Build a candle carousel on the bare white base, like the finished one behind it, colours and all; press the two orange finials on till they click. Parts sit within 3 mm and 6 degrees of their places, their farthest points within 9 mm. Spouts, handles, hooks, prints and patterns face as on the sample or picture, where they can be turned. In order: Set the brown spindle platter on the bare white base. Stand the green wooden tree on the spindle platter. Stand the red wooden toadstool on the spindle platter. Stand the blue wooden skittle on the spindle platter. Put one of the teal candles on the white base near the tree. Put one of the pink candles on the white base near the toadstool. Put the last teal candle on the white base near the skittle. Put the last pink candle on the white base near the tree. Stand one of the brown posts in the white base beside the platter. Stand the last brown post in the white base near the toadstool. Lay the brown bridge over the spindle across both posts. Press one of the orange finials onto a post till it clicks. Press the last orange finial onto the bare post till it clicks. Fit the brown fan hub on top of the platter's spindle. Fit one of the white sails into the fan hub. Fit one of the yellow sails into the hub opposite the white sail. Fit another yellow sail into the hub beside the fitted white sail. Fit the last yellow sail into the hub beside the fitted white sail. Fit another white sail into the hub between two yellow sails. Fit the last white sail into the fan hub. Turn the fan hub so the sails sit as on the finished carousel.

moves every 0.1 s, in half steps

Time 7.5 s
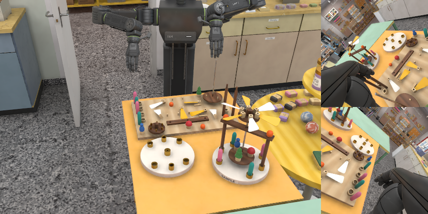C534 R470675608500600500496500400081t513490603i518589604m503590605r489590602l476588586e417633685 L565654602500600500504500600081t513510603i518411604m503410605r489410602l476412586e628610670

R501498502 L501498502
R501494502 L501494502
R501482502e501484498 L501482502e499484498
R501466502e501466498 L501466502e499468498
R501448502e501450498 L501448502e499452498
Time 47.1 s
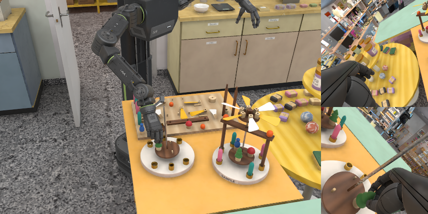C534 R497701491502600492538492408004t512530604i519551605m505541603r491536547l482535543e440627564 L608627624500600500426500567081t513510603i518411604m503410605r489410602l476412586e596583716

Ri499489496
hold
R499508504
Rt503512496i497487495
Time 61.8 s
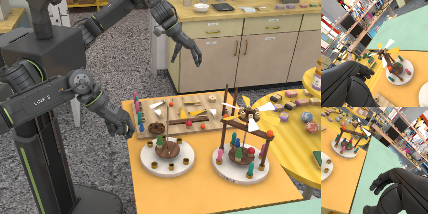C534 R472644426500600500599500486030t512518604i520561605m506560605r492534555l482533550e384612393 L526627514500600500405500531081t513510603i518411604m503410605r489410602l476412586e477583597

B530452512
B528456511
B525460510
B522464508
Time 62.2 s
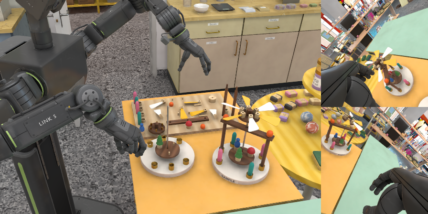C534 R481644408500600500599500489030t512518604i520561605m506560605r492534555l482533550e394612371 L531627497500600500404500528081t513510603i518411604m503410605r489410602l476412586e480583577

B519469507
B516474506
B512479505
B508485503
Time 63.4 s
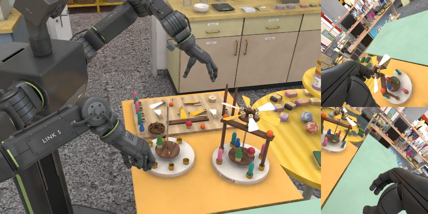C534 R486644396500600500600500491030t512518604i520561605m506560605r492534555l482533550e401612355 L535627486500600500403500526081t513510603i518411604m503410605r489410602l476412586e482583563

Li501500500r500509501l500502501
Lm501500500r500536496l502520506
Li502500500m502500500r502554473l505545497
Lr502545457l506552474
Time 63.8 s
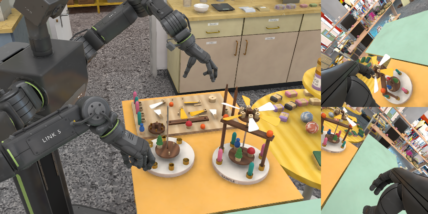C534 R486644397500600500600500491030t512518604i520561605m506560605r492534555l482533550e401612355 L535627487500600500403500526081t513510603i519411604m505410605r490456589l479445590e482583563

Lr502522461l504534460
Lr501504479l502512467
Ll500501487
Li500501500r500499496l500499495
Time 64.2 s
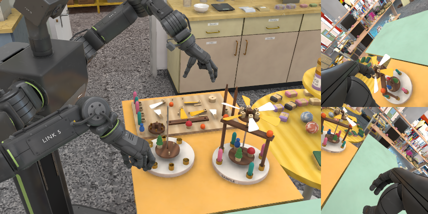C534 R486644397500600500600500491030t512518604i520561605m506560605r492534555l482533550e401612355 L535627486500600500403500526081t513511603i520411604m505410605r492467558l482468552e482583563

L498506508500504500500t500494501i500509501m500506500
L497518518500510500500t500489501i500514501m500512500
L496542536500520500500t500489501i500514501m500512500r500500499
L498570553500532500500t500488500i500512500m500512500
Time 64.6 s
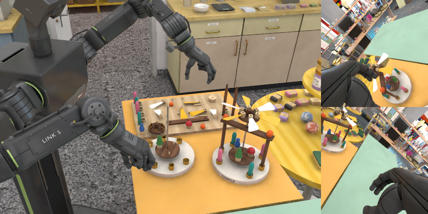C534 R486644396500600500600500491030t512518604i520561605m506560605r492534555l482533550e401612355 L535631489500600500405500532063t513500605i520426606m505422605r492466556l482467550e482585566

L498592568500542500500t500488500i500510500m500512500
L498606574500546500500t500489500i500504500m500511500e482576580
L495612578500546500500t500494500i500503500m500505500e477578577
L495612578498544499500t500499500m500501500e473574569
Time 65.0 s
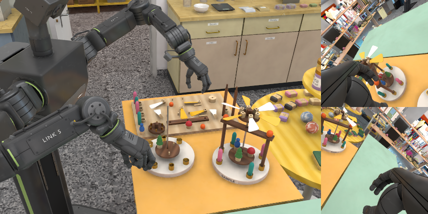C534 R486644397500600500600500491030t512518604i520561605m506560605r492534555l482533550e401612355 L535648501500600501416500555044t513489605i520433606m505433605r492466556l482467550e480597579

L495614578498542499500t500492499i500506499m500503499r500500499e470572562
L495614578500542500500t500499500i500501500m500501500r500501500
L495614578500542500500t500493499i500504499m500505499r500500499
L495614578500544500500t500502500i500498500m500500501r500500501
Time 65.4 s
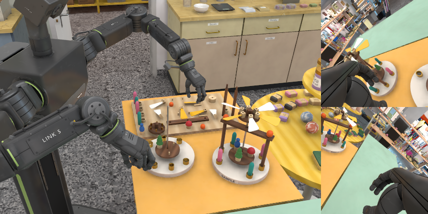C534 R486644397500600500600500491030t512518604i520561605m506560605r492534555l482533550e401612355 L534667513499600500432500573036t513485604i520436605m505436605r492466555l482467550e475608588

L495614578500544500500m500499500
L497612578501542498500
L497612578501544498500m500499500
L497612578501546498500
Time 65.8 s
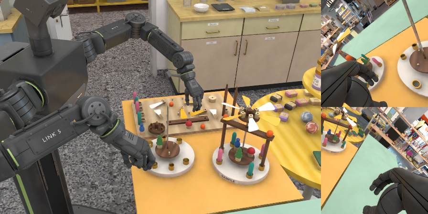C534 R486644397500600500600500491030t512518604i520561605m506560605r492534555l482533550e401612355 L534685526499600500451500587040t513487604i520434605m505434605r492466556l482467550e471617593

L498612576501548498500r500500499
L497610572501546498500
L498598560499538498500e516538486
L497580543499528498500
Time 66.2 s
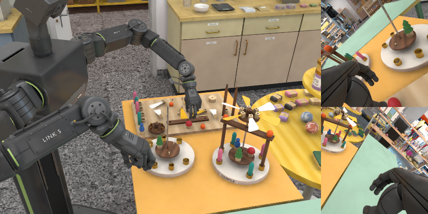C534 R486644397500600500600500491030t512518604i520561605m506560605r492534555l482533550e401612355 L534702537500600500473500596040t513487604i520434605m505434605r492466555l482467550e472625592

L498554524501516498500
L497530512
hold
hold
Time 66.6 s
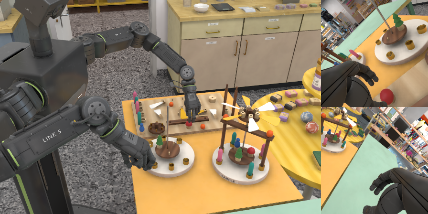C534 R486644397500600500600500491030t512518604i520561605m506560605r492534555l482533550e401612355 L534708539500600500478500598040t513487604i520434605m505434605r492466555l482467550e474628591

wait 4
L498496499
hold
hold
hold
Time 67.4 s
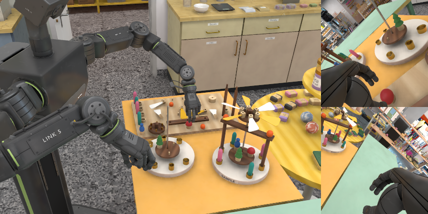C534 R486644397500600500600500491030t512518604i520561605m506560605r492534555l482533550e401612355 L534708539500600500478500598040t513487604i520434605m505434605r492466555l482467550e474628591

L496508501500502500500
L496520501
L498530501
L498532501
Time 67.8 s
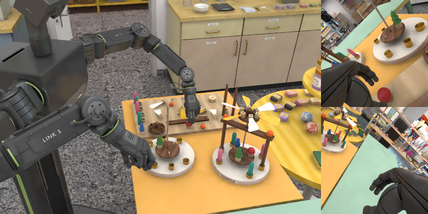C534 R486644397500600500600500491030t512518604i520561605m506560605r492534555l482533550e401612355 L534711539500600500479500598040t513487604i520434605m505434605r492466555l482467550e474629590

L498532501
L498528501
L498518499
L498510499
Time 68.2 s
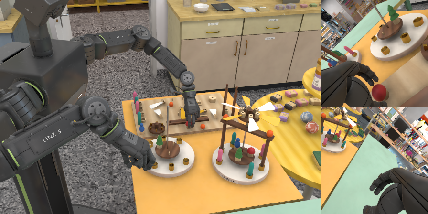C534 R486644397500600500600500491030t512518604i520561605m506560605r492534555l482533550e401612355 L534715539500600500479500598040t513487604i520434605m505434605r492466555l482467550e475631589

hold
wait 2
Lt500497500i500502500m500503500
L498500499t500492500i500508500m500508500
L498502499t500496500i500504500m500504500
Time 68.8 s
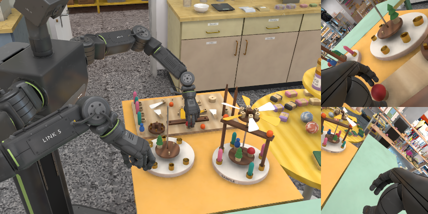C534 R486644397500600500600500491030t512518604i520561605m506560605r492534555l482533550e401612355 L534716539500600500479500598035t513485604i520436605m505437605r492466555l482467550e475631589

Lt500494499m500502499r500500499
L498502501t500500501i500501500m500502500r500500501
Lt500497500i500504500m500505500
Lm500504500r500500501
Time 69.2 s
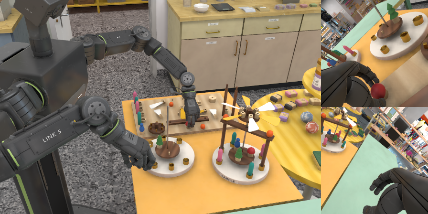C534 R486644397500600500600500491030t512518604i520561605m506560605r492534555l482533550e401612355 L534716539500600500479500598028t513481605i520440605m505441605r492466556l482467550e475632589

L498500499t499500500i500504500m501500500
Lt500498500i500501500m500501500
Lt501493499i500502500m500503499r500500498l500500499
Lt501488497i499503499m499505498l500500498
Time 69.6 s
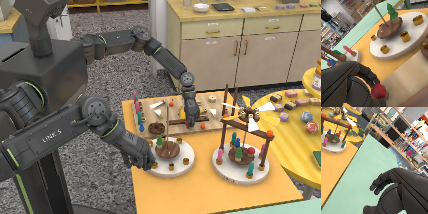C534 R486644397500600500600500491030t512518604i520561605m506560605r492534555l482533550e401612355 L534716539500600500479500598027t513481605i520442605m505442605r492466556l482467550e476632589

Lt501490498i500502499m500504499r500500497l501500498
L498490499t501490498i499504499m500504499l501500498
L498474499m500505499r500500498l501499498
L498458491498504499500r500500498
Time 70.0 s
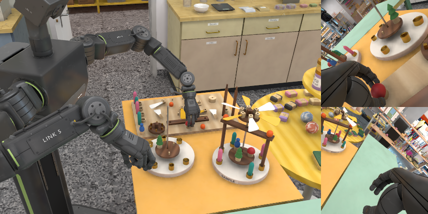C534 R486644397500600500600500491030t512518604i520561605m506560605r492534555l482533550e401612355 L534715539500600500479500598025t513480604i520442605m505442605r492467553l482467547e475631589

L496452476498512499500i500505499r500500498l500500498
L495454449498528499500r500500498l500500498
L496462418500546500500r500500498e543490458
L492466392500560500500t500490498i499505499r500500498l500500498e561494436
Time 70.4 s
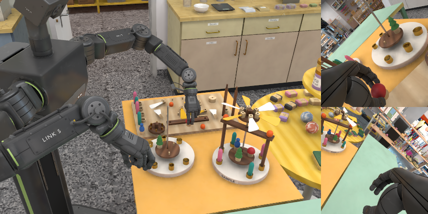C534 R486643397500600500600500491030t512518604i520561605m506560605r492534555l482533550e401612355 L534708532500600499491501600025t513480604i520442605m505442605r492467550l482466545e477629587

L486466378500566500500r500499498e564496426
L475462373498568501500l500499498e560496423
L464460374498566501500t500489498m500506498r500499499e557490420
L453458377498564501500i499506499r500499499
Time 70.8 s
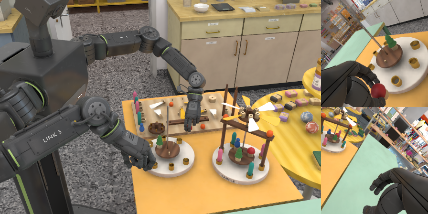C534 R486644397500600500600500491030t512518604i520561605m506560605r492534555l482533550e401612355 L531703513500600499528501596025t513480604i520442605m505442605r492466548l482465543e487628576

L443460381498564499500
L431466390500564500500t501489497
L418472399500562500500t501488497r499499499
L416484413500556500500e528494437
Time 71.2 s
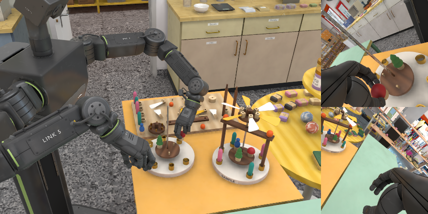C534 R486644397500600500600500491030t512518604i520561605m506560605r492534555l482533550e401612355 L521697494499600499560501580025t512480604i519442605m505442605r492465547l482465543e493627565

L421500431498546501500e521500448
L438516452498532501500
L460530472
L479532486500508500500
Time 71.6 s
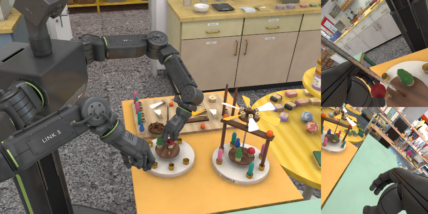C534 R486644396500600500600500491030t512518604i520561605m506560605r492534555l482533550e401612355 L510699484499600499575502566025t512479604i519442605m505442605r491464547l482465543e496627557

L491522495
hold
hold
hold
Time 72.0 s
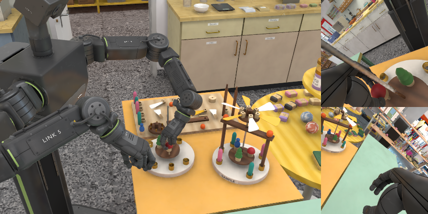C534 R486644397500600500600500491030t512518604i520561605m506560605r492534555l482533550e401612355 L509701484499600499576502565025t512479604i519442605m505442605r491464547l482465543e496629556

hold
hold
hold
L499500504
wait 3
Lt501486497i499507498m500507498
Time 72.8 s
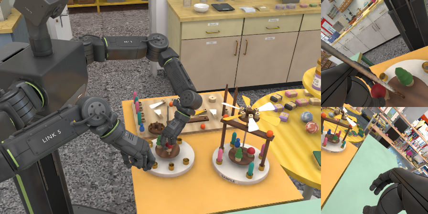C534 R486644397500600500600500491030t512518604i520561605m506560605r492534555l482533550e401612355 L509702484499600499576502565025t512479604i519442605m505442605r491464547l482465543e496629556

L500502500502500501500t502483495i499509497m500509497
L502506501504498501500t502482495
L502510501505498504500t502481495i499510498m500509497
L502510501
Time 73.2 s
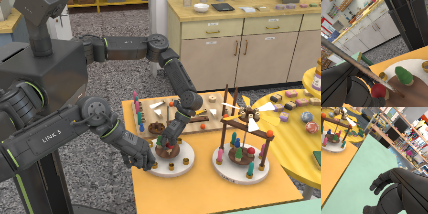C534 R486644397500600500600500491030t512518604i520561605m506560605r492534555l482533550e401612355 L510703484498600501576501565024t513479604i520443605m505443605r491464547l482465543e497629555

L500508500504500501500
L501506498
L499506498502500501500
L499506498
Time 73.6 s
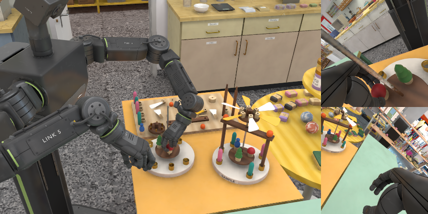C534 R486644397500600500600500491030t512518604i520561605m506560605r492534555l482533550e401612355 L510704483497600502576501565024t513479605i520443606m506443605r491464547l482465543e497630554

L499506498502500501500
L498506499
L498508499504500499500
L498512501504500501500
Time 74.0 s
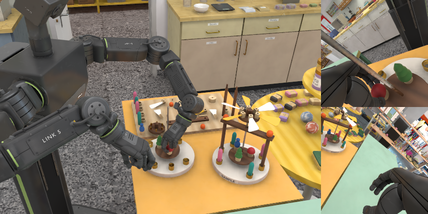C534 R486644396500600500600500491030t512518604i520561605m506560605r492534555l482533550e401612355 L510705483497600504576500565024t513479605i520443606m506443605r491464547l482465543e497631553

L498514501504500501500
L499514502
L499514502
L499516504
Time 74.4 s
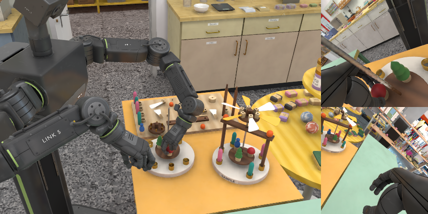C534 R486644396500600500600500491030t512518604i520561605m506560605r492534555l482533550e401612355 L510707483496600505576499565024t513479605i520443606m506443605r491464547l482465543e497632551

L499514504
L496512505498500499500
L498508508494500498500
L497502510488500497500e495500519
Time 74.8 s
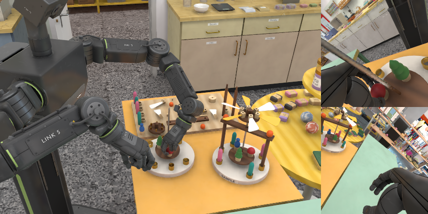C534 R485644396500600500600500491030t512518604i520561605m506560605r492534555l482533550e401612355 L510708483497600504576500565024t512479605i520443606m506443605r491464547l482465543e497632552

L497500510488500497500
L497500510490500497500
L498500508
hold
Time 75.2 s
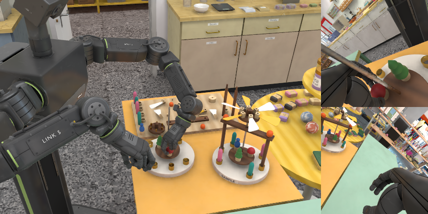C534 R486644396500600500600500491030t512518604i520561605m506560605r492534555l482533550e401612355 L510707483498600499576502565024t512479605i520443606m506443605r491464547l482465543e497632554

hold
hold
L499502504500496500500
L501500504499490502500
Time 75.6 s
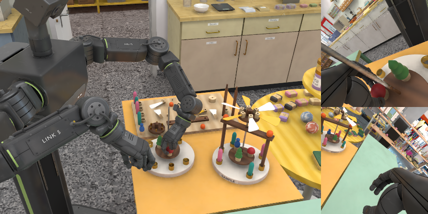C534 R486644396500600500600500491030t512518604i520561605m506560605r492534555l482533550e401612355 L510707483498600498575502566024t512479605i520443606m506443605r491464547l482465543e496632555

L503500505499482502500
L505500505500476500500
L507500506500468500500
L509500506500464500500t504482495i499510497
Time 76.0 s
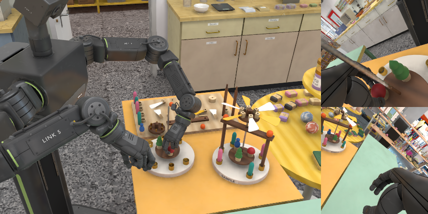C534 R486644396500600500600500491030t512518604i520561605m506560605r492534555l482533550e401612355 L511707484498600498565502576024t512479605i520443606m506443605r491464547l482465543e496632557

L510500509500460500500
L510500509500458500500e490490528
L508500508498460499500e491488526
L508500508498464499500
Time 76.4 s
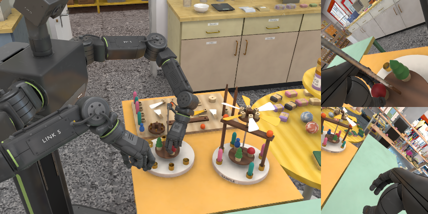C534 R486644396500600500600500491030t512518604i520561605m506560605r492534555l482533550e401612355 L513707485499600498547502588024t513479605i520443605m506443605r491464547l482465543e494630562

L504500507500472500500
L504502507500480500500
L501502504500488500500
hold
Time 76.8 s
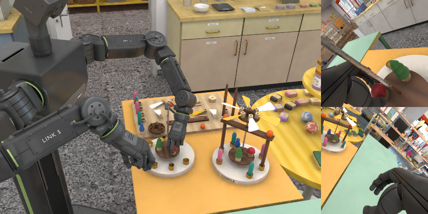C534 R486644396500600500600500491030t512518604i520561605m506560605r492534555l482533550e401612355 L514707485499600498537503593024t513479605i520443605m506443605r491464547l482465543e493629564

hold
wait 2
L497500503t501490498i499505499m500505499
L497498503t499500500i500501500m500501500
Lt500501500i500499500m500499500
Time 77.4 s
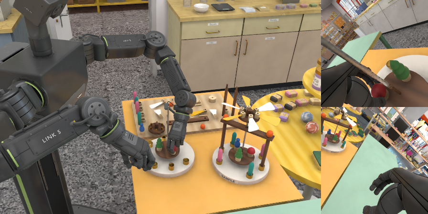C534 R486644396500600500600500491030t512518604i520561605m506560605r492534555l482533550e401612355 L514707485499600498536503593025t513480605i520442606m506442606r491464547l482465543e493629564

L499498502t500502500i500498500m500498500
L499498502t501502500i500498500m500498500
Lt500502500i500497500m500497500
Lt500507500i500493500m500492500r500500502l500501503
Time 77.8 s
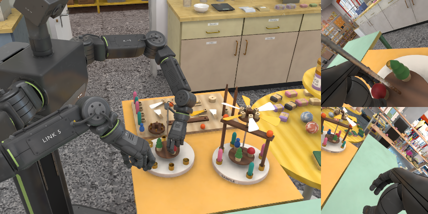C534 R486644397500600500600500491030t512518604i520561605m506560605r492534555l482533550e401612355 L514707486499600498536503593031t513483605i520439606m506439606r491464547l482465543e493629564

Lt500506500i500494500m500494500r500501503
Lt500504500r500501506l500502505
Lr500501505l500501503
L498488501r500500503l500500503
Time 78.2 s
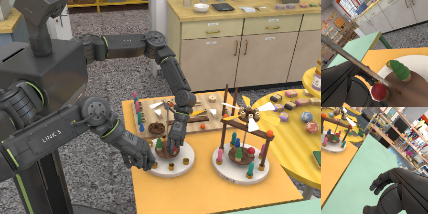C534 R486644397500600500600500491030t512518604i520561605m506560605r492534555l482533550e401612355 L514707486499600498536503593041t513488605i520434606m506434606r491466553l481467547e493629564

L498472501r500500502l501500501
L503460511r500500502l501500501
L513456526500504500500l501500501
L525466552500508500500l500500501e489486524
